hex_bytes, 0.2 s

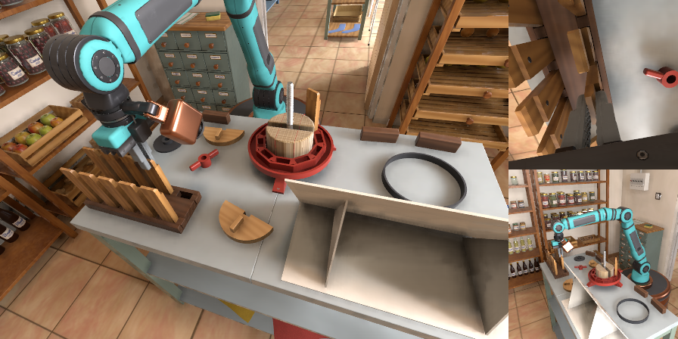R -282 370 384, 0 100 0, 31 -1 95, 8. Camera 508, -8 74 67, 99 10 0

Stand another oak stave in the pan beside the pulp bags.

7FA7FF762800800800FFF
